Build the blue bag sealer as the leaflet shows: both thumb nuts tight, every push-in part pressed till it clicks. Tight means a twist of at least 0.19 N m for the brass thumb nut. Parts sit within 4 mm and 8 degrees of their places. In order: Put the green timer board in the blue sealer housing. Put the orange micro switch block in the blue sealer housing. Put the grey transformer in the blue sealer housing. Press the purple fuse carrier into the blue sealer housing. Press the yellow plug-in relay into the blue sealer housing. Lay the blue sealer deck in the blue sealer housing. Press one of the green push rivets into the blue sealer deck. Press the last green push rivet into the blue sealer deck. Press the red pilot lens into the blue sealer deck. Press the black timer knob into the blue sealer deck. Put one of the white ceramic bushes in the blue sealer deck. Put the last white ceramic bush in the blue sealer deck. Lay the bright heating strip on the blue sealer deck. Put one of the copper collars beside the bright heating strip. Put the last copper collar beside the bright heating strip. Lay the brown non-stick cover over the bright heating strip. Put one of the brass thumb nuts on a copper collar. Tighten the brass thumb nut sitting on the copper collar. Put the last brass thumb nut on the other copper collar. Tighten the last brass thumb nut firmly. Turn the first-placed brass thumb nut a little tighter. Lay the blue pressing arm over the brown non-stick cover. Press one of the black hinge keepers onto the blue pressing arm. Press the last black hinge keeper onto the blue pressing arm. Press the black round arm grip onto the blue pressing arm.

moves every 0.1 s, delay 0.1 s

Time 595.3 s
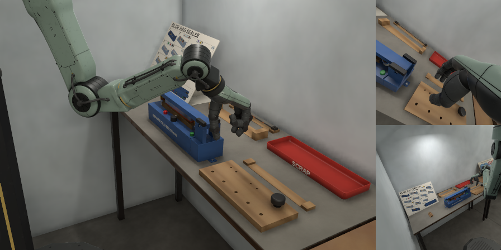C525 R532631512499600501587500550050t519522649i531590650m508591650r486548580e435607520

R528514460
R528514460
R529514460
R529514460
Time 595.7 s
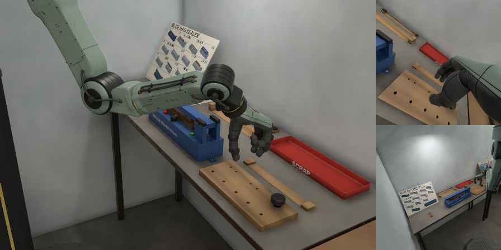C525 R545637495499600501587500550050t519522649i531591650m508591650r486548580e446600511

R526512464
R523511468
R521510471
R519509474
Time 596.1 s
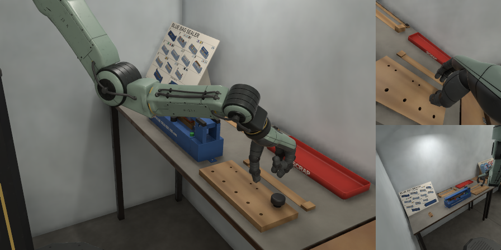C525 R557643478499600501587500550050t519522649i531591650m508591650r486548580e458589500

R517508477
R513506483
R508503489
R504501495
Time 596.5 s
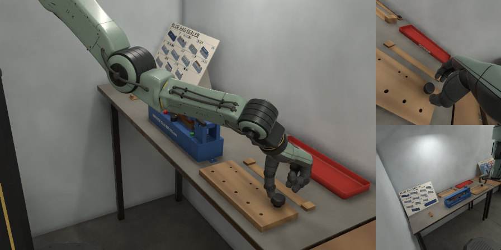C525 R564647468499600501587500550050t519522649i531591650m508591650r486548580e468576492

hold
hold
hold
hold
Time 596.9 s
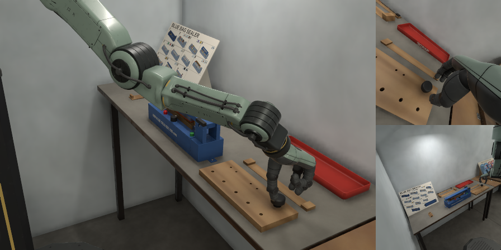C525 R565647467500600500587500550050t519522649i531591650m508591650r486548580e469575491

R496506506
R491512512
R492514511
R496511506
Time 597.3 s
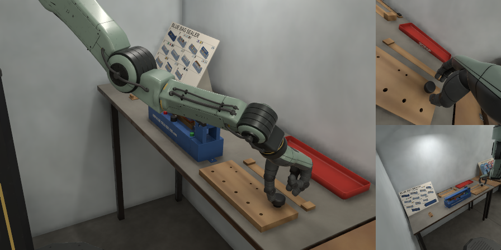C525 R563650469500600500587500550050t519522649i531591650m508591650r486548580e466578493

R498510502
R499509500t500502500i500498500m500498500
R500506500t500506500i500495500m500495500
R500504500t500509500i500492500m500492500
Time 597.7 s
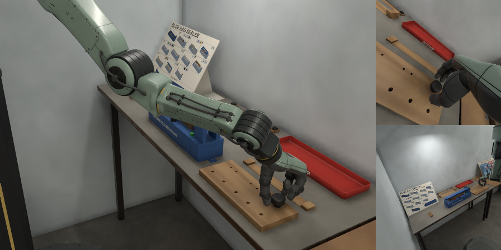C525 R562655471500600500587500550049t519522649i531590650m508591650r486548580e466580494

Rt500511500i500490500m500490500
R500500500t500511500i500489500m500489500
Rt500510500i500489500m500489500
Rt501506498i499497499m500498499
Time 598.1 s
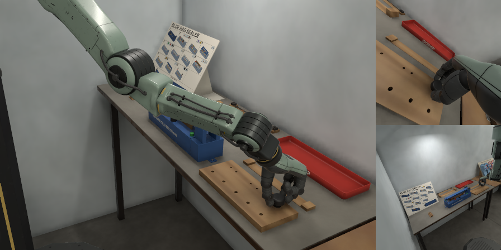C525 R562655471500600500587500550030t519532649i531581650m508581650r486548580e466579494

Rt502521493i498492497m499493496r500500497
Rt504534486i497486494m499487492r500500496
Rt504536486i498483494m499484493
Rt504536486i497479493m500482492r500500496
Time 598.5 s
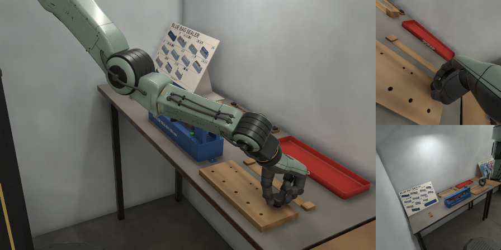C525 R562656471500600500587500550027t520534648i531581650m508580650r486548577e466579494

Rt503535487m500482493
Rr500500497
Rr500501497
hold
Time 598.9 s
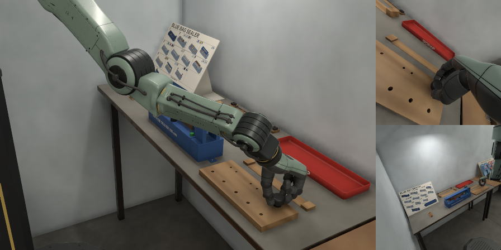C525 R562656471500600500587500550027t520534648i531580650m508580649r486548573e466579494

R500499500r500501497
R500493501
R500486501r500501497
R498478503
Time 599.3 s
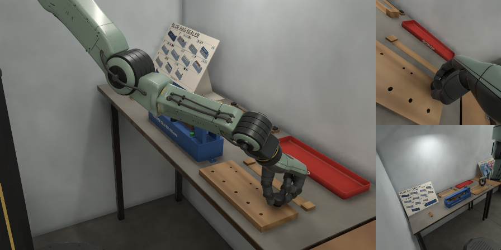C525 R562654471500600500587500550027t520534648i531580650m508579649r486550570e466580494

R495473508
R490478518r500502499
R485484526
R482487532
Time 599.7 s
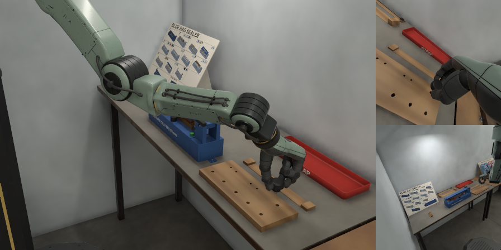C525 R560644475500600500587500550027t520534648i531580650m508579649r486551568e461586498

R479486536
R477486540
R476485542
R475484544
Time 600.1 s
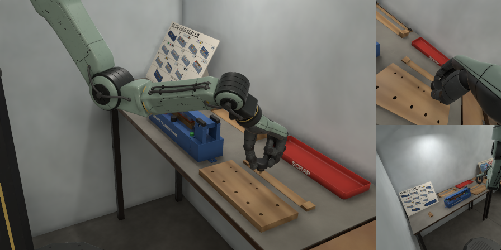C525 R550638490501600499587500549027t520534648i531580650m508579649r486552567e450597508

R474483544
R474483545
R474483545501500500500
R474484544
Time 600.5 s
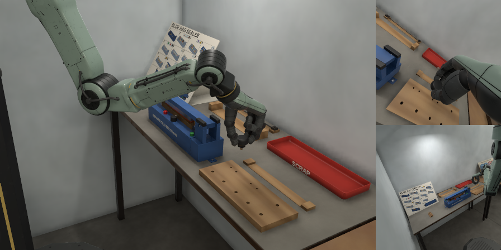C525 R539630509501600499587500549027t520534648i531580650m508579649r486552567e440604518

R475484544
R475484545
R474486545501499501500
R474490545
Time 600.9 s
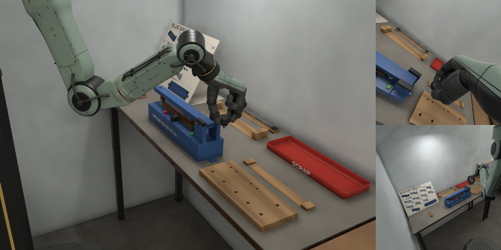C525 R528623529502600500587499549027t520534648i531580650m508579649r486552567e430609526

R474495546
R473499547
R473501546
R473501546501500500500
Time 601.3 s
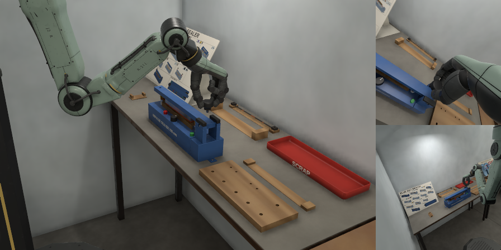C525 R516620549501600500587499549027t520534648i531580650m508579649r486552567e420611532

R473501546
R474501546
R474501546
R473502546
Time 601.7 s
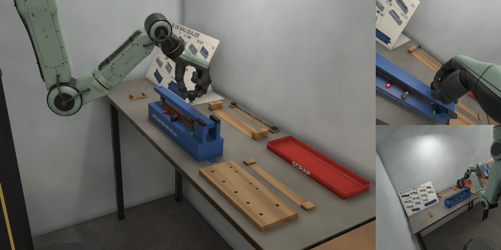C525 R504621569502600500587499549027t520534648i531580650m508579649r486552567e410613535

R473502546
R473501546
R473501545
R473501546
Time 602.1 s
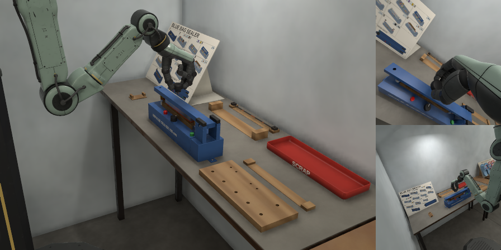C525 R491621590502600500587499549027t520534648i531580650m508579649r486552567e405613536

R474501546
R475502544
R479506536
R484507527
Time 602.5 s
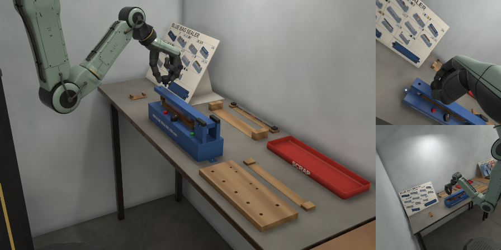C525 R479622610502600500587499549027t520534648i531580650m508579649r486552567e406613539

R492505514
Rt502535486
R500500500501500500500
hold
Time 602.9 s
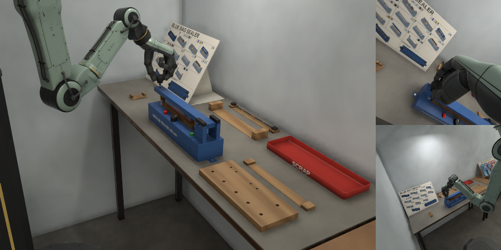C525 R475624617502600500587498549027t520534648i531580650m508579649r486552567e406613540

hold
R500503498501499501500
R501506497501499502500
R501506498
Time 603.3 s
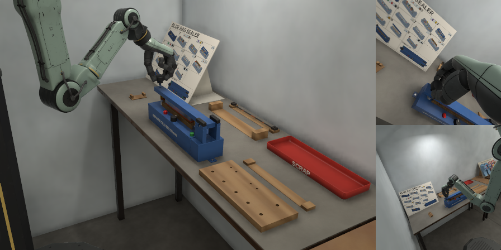C525 R475625617501600501587498550027t519534648i531580650m508580649r486552567e406613539

R500504500
R500504500
R500504500
hold
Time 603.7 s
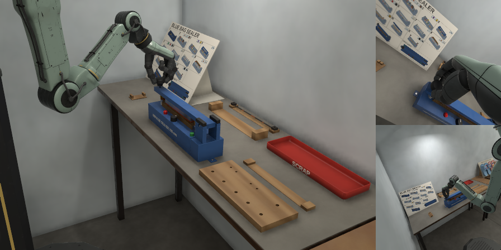C525 R475627617500600502587499550027t519534648i531580650m508580649r486552567e405613538

hold
hold
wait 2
R500502500
R500505500
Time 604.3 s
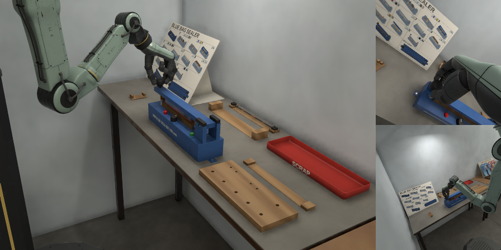C525 R475628617500600502587499550027t519534648i531580650m508580649r486552567e405613538

R500505500
R500504500
R500505500
R500506500
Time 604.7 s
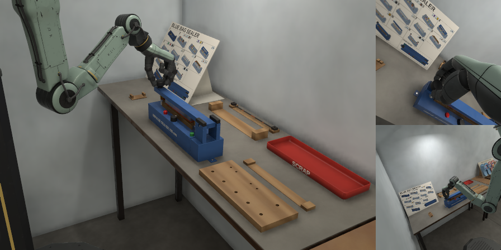C525 R475629617500600502587499550027t519534648i531580650m508580649r486552567e404613538

R500508499
R500509499
R500511499
R500512499
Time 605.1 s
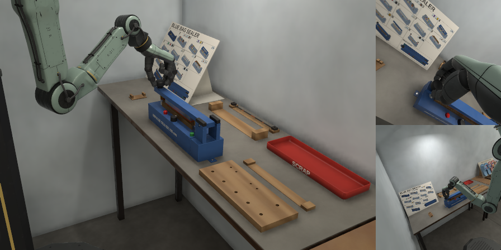C525 R475629617501600502587498550027t519534648i531580650m508579649r486552567e404613537

R500511499t504536486i498480494
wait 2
R500509500
R500506500
R500503500
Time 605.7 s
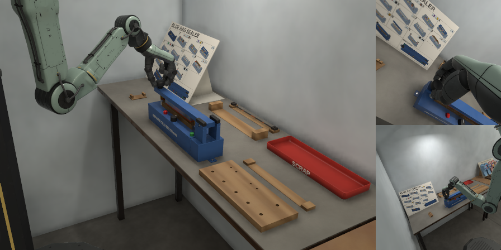C525 R475630617501600502587498550026t519534648i532580650m508579649r486552567e404613537

R500501500t503527491i497485496m499486495
Rt501510498i499495499m500495499
R499502500t500499500i500501500m501500500
Rm500501500
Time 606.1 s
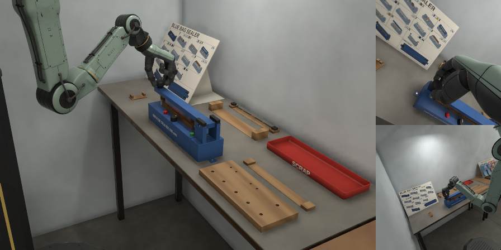C525 R475629617500600502587499550027t519534648i531580650m508580650r486552567e404613538

Ri500501500
Rt500500499i500501500m500501500
Rt500498500i500503500m500503500
Rt500492500i500507500m500507500r500498503
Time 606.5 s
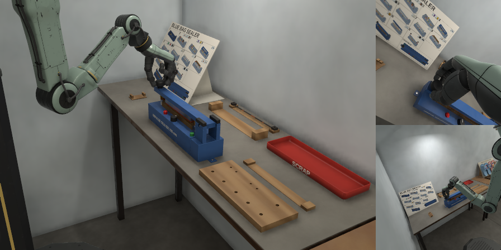C525 R475629617500600502587499550032t519531648i532582650m508582650r486552567e404613537

Rt500490501i499508500m500510500r500497507
R500500500t500493501i499505500m500507500r500497508
Rt500498500i499501500m500501500r500498508
Rr500499506
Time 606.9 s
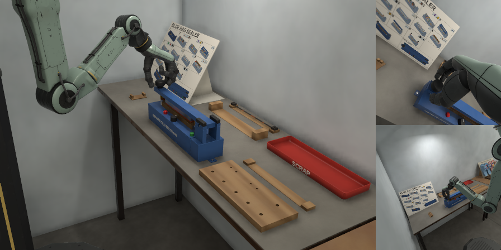C525 R475630617500600502587499550049t519523649i531590650m508591650r486549575e404613537

R500498500i500499500
R500491500
R500482500t500498500i500502500m500502500
R500473500t500494500i500505500m500506500
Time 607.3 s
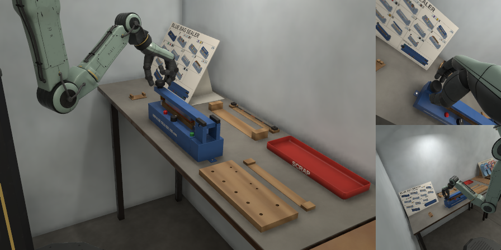C525 R475627617500600502587499550046t519524648i531589650m508589650r486548579e404613538

R500466500t500491500i500509500m500509500
R500461500t500490500i500510500m500510500
R500462500i500507500
R501471500
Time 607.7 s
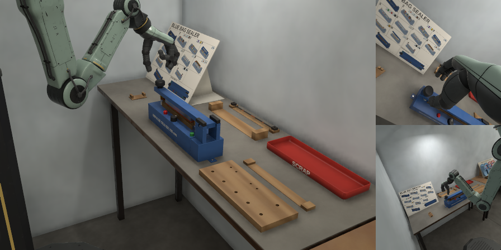C525 R475611616501600502587498550066t519514648i531599650m508599650r486548579e410612545

R501482500
R500492500
hold
R500500500
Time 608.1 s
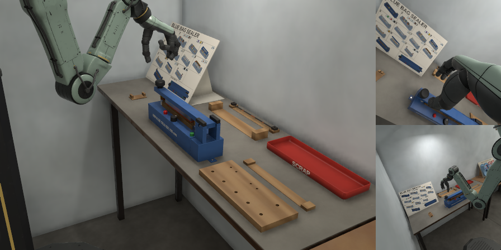C525 R475605616500600502587499550070t519512648i531601650m508601650r486548579e415611551

hold
hold
hold
hold
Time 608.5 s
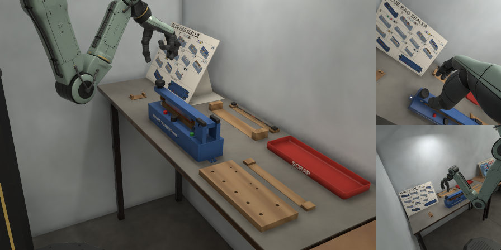C525 R475605616500600502587499550070t519512648i531601650m508601650r486548579e415611551

hold
hold
hold
hold
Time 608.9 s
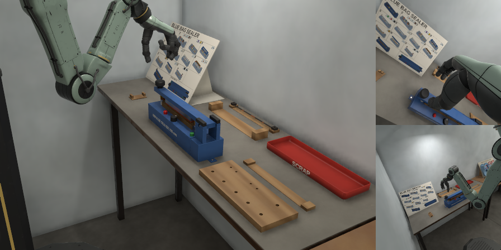C525 R475605616500600502587499550070t519512648i531601650m508601650r486548579e415611551

done
